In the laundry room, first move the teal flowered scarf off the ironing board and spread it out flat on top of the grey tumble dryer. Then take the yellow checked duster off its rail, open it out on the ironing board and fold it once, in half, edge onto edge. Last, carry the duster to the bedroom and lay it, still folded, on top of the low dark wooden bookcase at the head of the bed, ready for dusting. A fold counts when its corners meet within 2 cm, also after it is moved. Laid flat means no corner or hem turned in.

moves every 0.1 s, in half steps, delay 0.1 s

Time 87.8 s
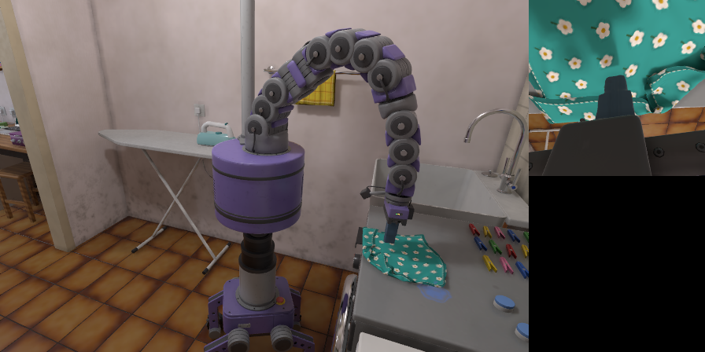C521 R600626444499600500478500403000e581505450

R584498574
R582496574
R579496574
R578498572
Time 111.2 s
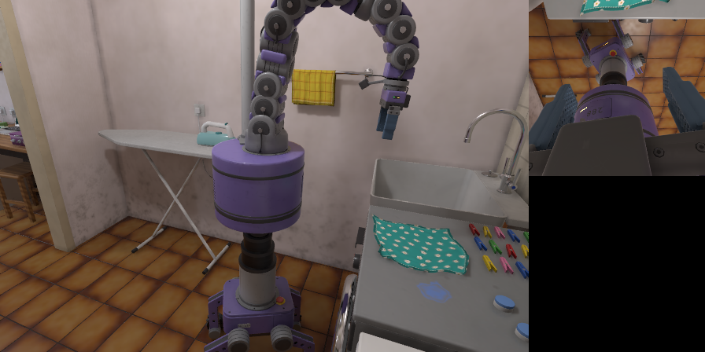C521 R594551476493600501480500402094e554452483

R485482503
hold
hold
hold
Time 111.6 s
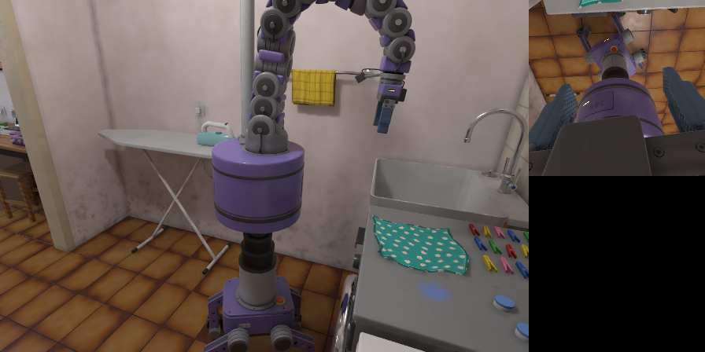C521 R592548477492600501478500403094e550449485

R499504498500496500500
R500512493502490499492
R502522486502480499500
R503532480502472499485
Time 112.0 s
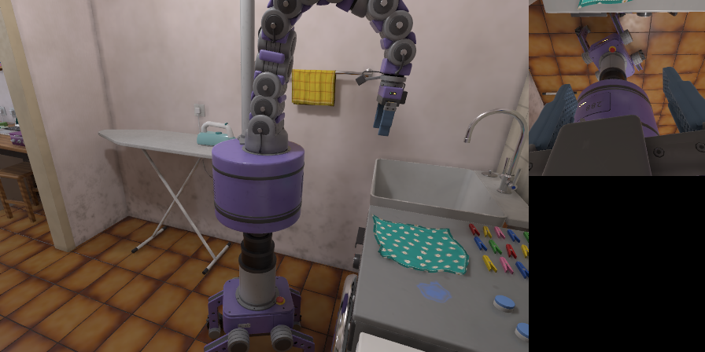C521 R592551476492600502483500401090e550451483

R505540476500468500500
R508544474502464499493
R508546474500462497500
R505548474500462497493
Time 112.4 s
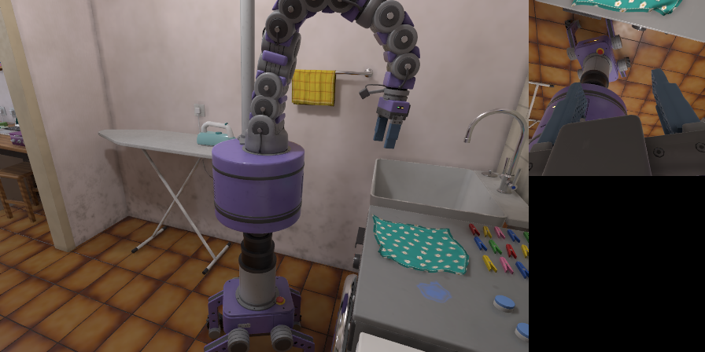C521 R594560470492600501508502400072e554456477

R504546475502462499500
R505544474502462499493
R507544472500462497500
R507546475500464497492
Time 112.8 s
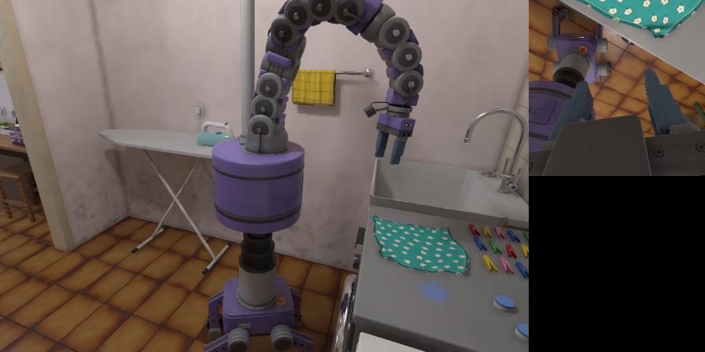C521 R596571464493600500536503407058e558464470

R507546475502464499500
R507544475500462497493
R507544475500462497500
R505546474499462498493
